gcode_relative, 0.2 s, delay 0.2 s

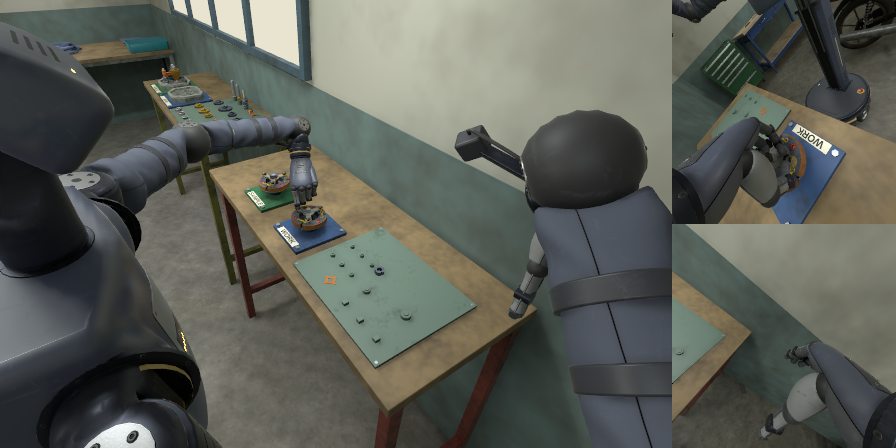R 505 -275 356, 0 0 -100, 100 0 0, 96, tips 15 -12 123, 21 106 124, 4 106 125, -13 107 122, -28 104 102. L 539 417 73, 0 0 -100, 43 90 0, 2, tips 17 -34 107, 20 -57 109, 6 -45 63, -10 -43 56, -22 -42 51. Base. Camera 131 -389 672, 45 67 -60, 83 -56 0

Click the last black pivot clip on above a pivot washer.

T2 G91 G1 X0.1 Y-0.1 Z-2.5 A0.0 B0.0 C0.0 S0.0
